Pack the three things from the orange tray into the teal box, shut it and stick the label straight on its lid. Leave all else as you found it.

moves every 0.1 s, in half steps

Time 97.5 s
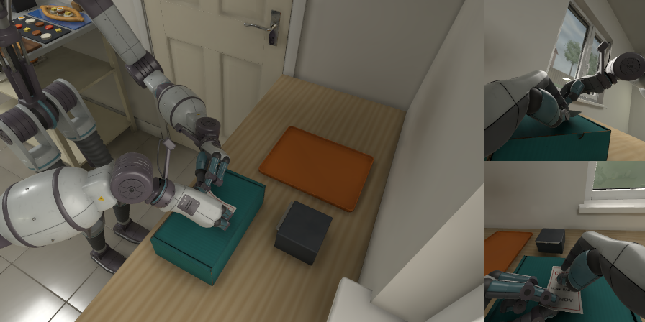C547 R490668361534584543578500438000t524543653i524574655m509555593e340643328 L476667376475531408435564540000t522450652i525435654m509444578e409670527

Rt494493501i499503500 Lt504492497i501508497
R500512500t494491501i499505500 L503496499t501497499i500503499
R500510500t494490501i499506500 L504494497t500501500i500499500
Rt493489502i499506501 L505494498
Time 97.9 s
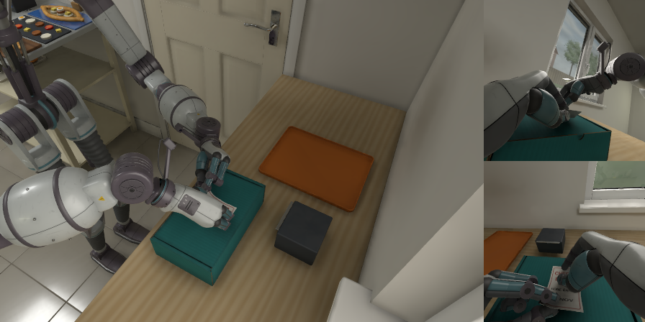C547 R490668361534584543578500438003t523543652i524576654m509555593e340643328 L477667376475531408435564540000t521451652i525434654m509444578e410670527

Rt493488502i499506501 L506494497t500501500i500499500
Rt493488502 L506494497t501501500i500499500
R497510501t493487502i499505501 L503494499t501503500i500497500
L494496503t501507500i499493500m500502503
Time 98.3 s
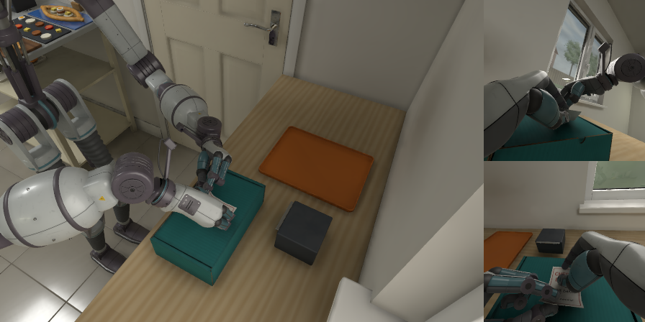C547 R490668361534584543578500438005t522541653i523578655m509555593e340643328 L477666375475531408435564540000t520454653i525432654m509444578e411669527

Rt492486502 L484494509t502508500i499493500m500500505e488502514
L474490518t502507500i499494500m500501506e483500527
Ri500499500 L469484529t503505500m500503507e483496541
Rt493493500i500497500 L469474545500500500500t504503500m500502506e487490559
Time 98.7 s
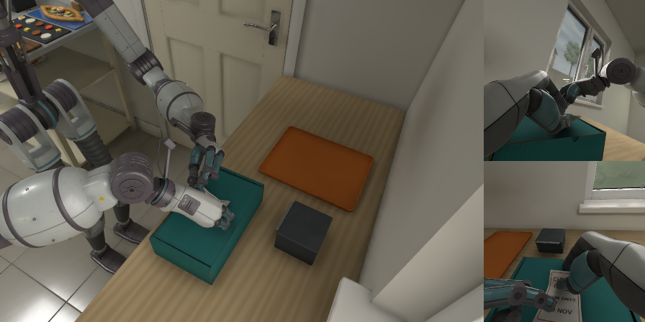C547 R490668361534584543578500438016t520532655i523581655m509555593e340643328 L472664380475531408435564540007t521463653i524425654m509447586e408669532

Rt494497500i500497500 L473468558t501502500i499496500m500501505e488484569
R497504501t495498499i501497499 L486466560t500504500i499493500e494480567
R497494501t495500499i500497499 L498466558t499507500i499490500m500500503e498480558
R492482502t496501499i500499500 L510472553t499509500i498489500m500499503e503480549
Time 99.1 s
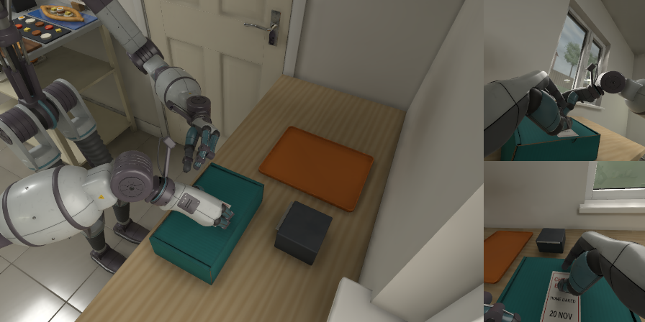C547 R489667361534584543578501438015t516531654i523577654m509555593e340643328 L470657392475531408434564540016t522468653i523417654m509447591e407665546

R483472507t501504499 L516474550t499511500i498489500e505482541
R463476519t505506500 L521470550t500511500i499489500e505482537
R446494528500500500500t505505500 L519476549t500510500i499491500e503482536
R445506530 L519476549e503480536
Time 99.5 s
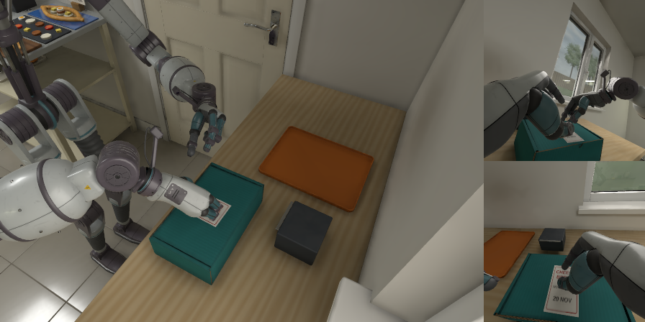C547 R481663365534584542578500437009t520537653i523578655m509555593e335643326 L474651402475531408434564540036t521481653i521404654m509446592e408661555

R458512523t502502500 L518474546i500497500e503480533
R475526512 L516480538e501484528
R490530506 L513488527e499490518
R497526501 L508494515
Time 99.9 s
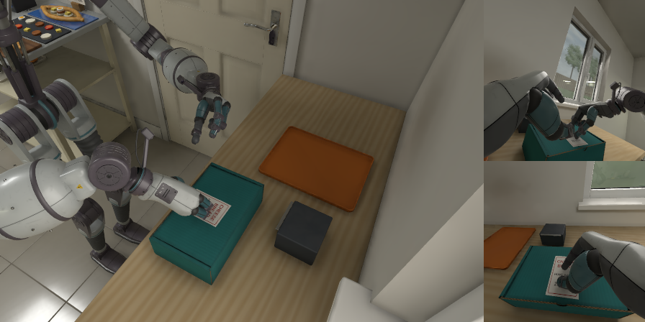C547 R477668368534584542578500438008t521538653i523578655m509555593e329644327 L477647410475531408434564540038t521483653i522402654m509446592e409657561

R500516500
R500508500
R499508502i500501500
hold
L501502498
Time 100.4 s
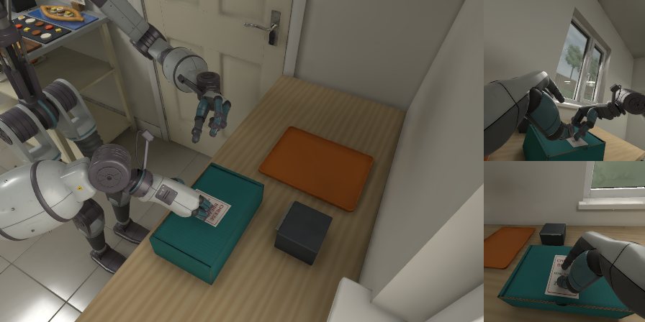C547 R477668368535584542578499438007t522539653i524577655m509555593e329644328 L477647410475531408434564540038t521483653i522402654m509446592e409657561

hold
Ri499501500
R502502501 L503498504t501503500i500497500
R502494501 L507496508t501507500i500493500
R499480497 L512490516t500510500i500490500
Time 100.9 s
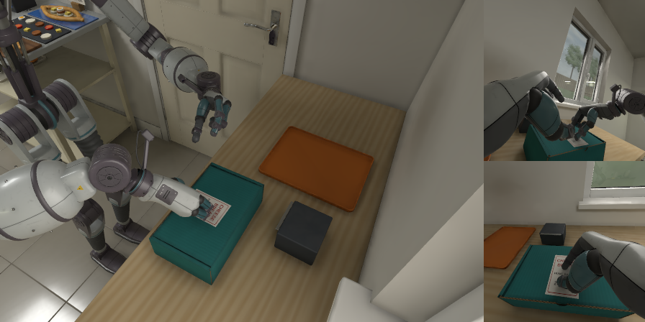C547 R477668368534584542578500438008t522539653i523578655m509555593e329644328 L477647411475531408434564540043t522485653i522399654m509446592e409657561

R500460491 L517484523t500511500i500489500
R501448473t500496500i500503500 L522480530t500511500i500489500
R499446452t500493500i499507500 L523482533t500511500i500489500
R498446428t500490500i499510500e492454455 L524482536t500511500i500489500
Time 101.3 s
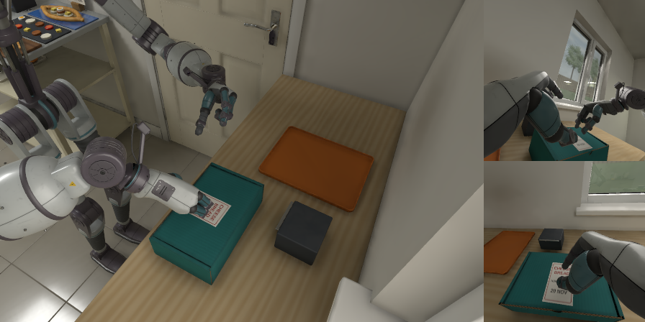C547 R477659363534584542578500438012t521535653i523581655m509555593e330640324 L482643416475531408434564540063t522499653i521385655m509446592e411654565

R497448412t500489500i499511500e488446450 L524478536t500510500
R498452406t500488500i499511500e486446454 L523480533t500511499i500491498
R500452407t500488500i499511500 L524478531t500508499i500493498
R500462425t500488500i499511500 L520484527e502492510
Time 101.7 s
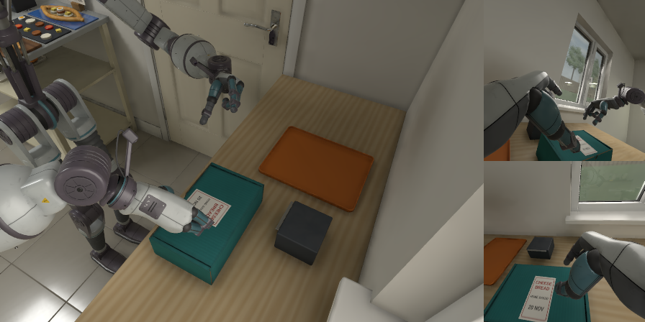C547 R476648345534584542578500438033t521522653i522595655m509555593e327629314 L486639423475531408434564540083t521512652i521373653m509446592e413650569

R499474447t500489500i500511500 L514490521
R498486470t500489500i500511500 L508494511
R500494487t500489500i500511500 L504498505
Rt500488500i500511500
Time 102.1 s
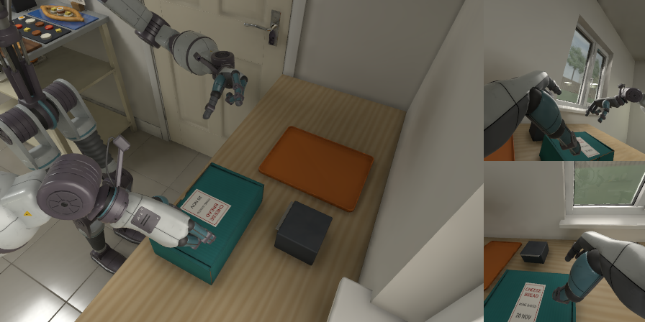C547 R476644337534584542578500438054t521508654i521609655m509555593e326625312 L489637426475531408434564540085t521514652i521371653m509446592e413650571

Rt500488500i500511500
Rt500488500i500510500
Rt500489499i500509499
Rt500490498i500509498
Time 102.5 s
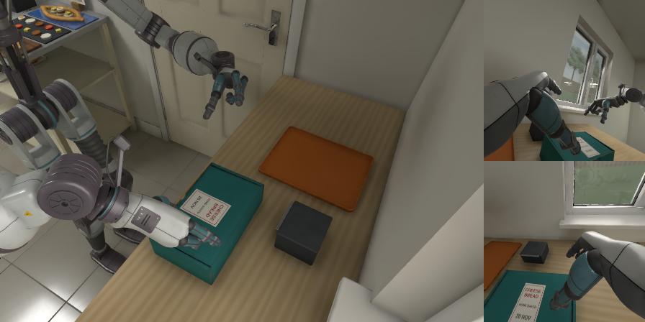C547 R476644337534584542578500438076t521492653i521623655m509555593e326625312 L489637426475531408434564540085t521514652i521371653m509446592e413650570

hold
hold
hold
hold
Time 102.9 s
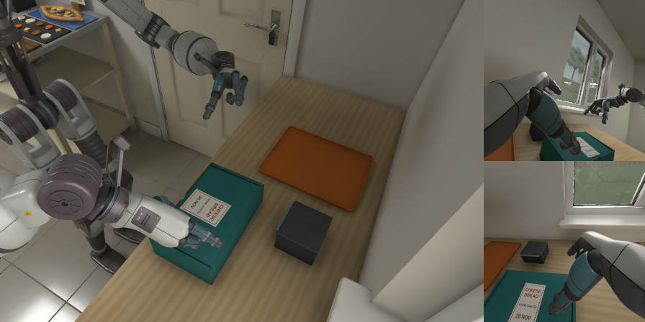C547 R476644337534584542578500438085t521486652i521629653m509555593e326625312 L489637426475531408434564540085t521514652i521371653m509446592e413650570

hold
hold
hold
hold
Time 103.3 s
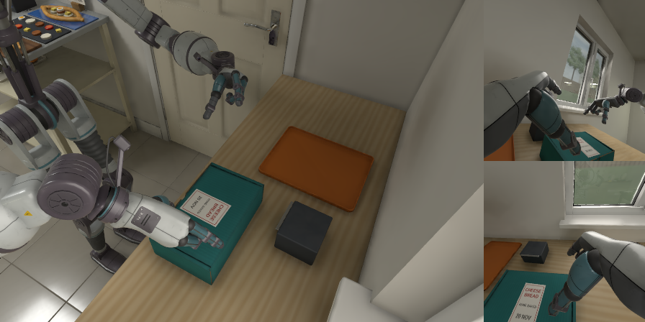C547 R476644337534584542578500438085t521486652i521629653m509555593e326625312 L489637426475531408434564540085t521514652i521371653m509446592e413650570

hold
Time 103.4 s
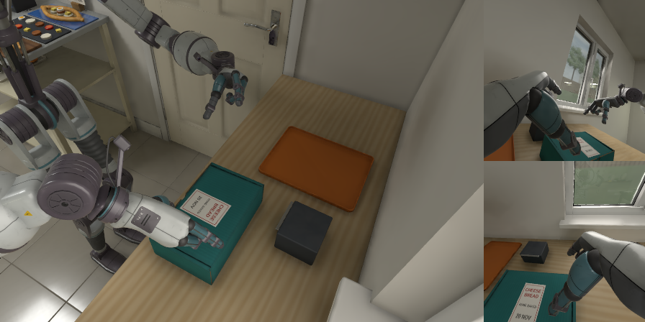C547 R476644337534584542578500438085t521486652i521629653m509555593e326625312 L489637426475531408434564540085t521514652i521371653m509446592e413650570

hold
hold
hold
hold
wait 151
done
